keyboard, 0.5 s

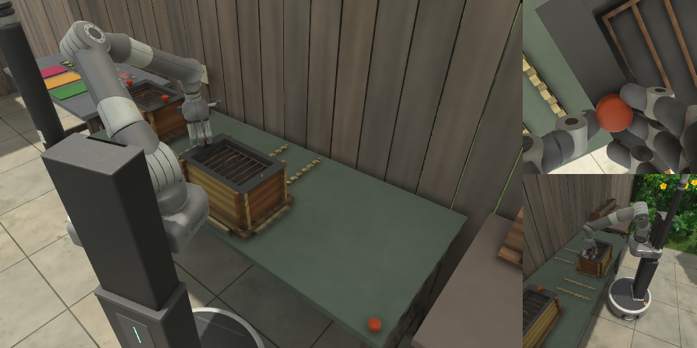R -277 780 1303, 1 100 0, 27 -1 -96, 22, tips 0 -20 175, 30 18 177, 0 25 179, -30 8 174. Base. Camera 1016, -2 59 80, 100 4 0

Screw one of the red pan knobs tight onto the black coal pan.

> z8 thumb 0 -23 8 index 0 15 4 middle 0 25 7 ring 0 5 0
